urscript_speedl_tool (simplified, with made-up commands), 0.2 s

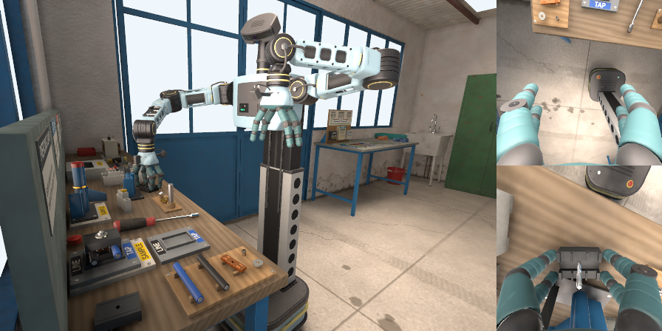R -389 302 939, 0 100 0, 86 0 -52, 63, tips 19 -38 131, 19 41 131, -19 40 131, -19 -41 131. L 74 74 661, 0 100 0, -67 0 74, 112, tips 19 66 131, 19 -66 131, -19 -66 131, -19 66 131. Base. Camera 327, 1 22 98, 100 -3 0

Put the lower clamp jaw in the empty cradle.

right: speedl(in_tool([-0.003, 0.004, 0.003, 0.00, 0.00, 0.00]), a=5)
right: rq_move(154)
right: set_thumb([0.000, 0.007, 0.000])
right: set_index([0.000, -0.017, 0.000])
right: set_middle([0.000, -0.016, 0.000])
right: set_ring([0.000, 0.016, 0.000])
left: speedl(in_tool([0.000, 0.000, 0.000, 0.00, 0.00, 0.00]), a=5)
left: rq_move(0)
left: set_thumb([0.000, 0.000, 0.000])
left: set_index([0.000, 0.000, 0.000])
left: set_middle([0.000, 0.000, 0.000])
left: set_ring([0.000, 0.000, 0.000])
set_base([0.000, 0.000, 0.00])
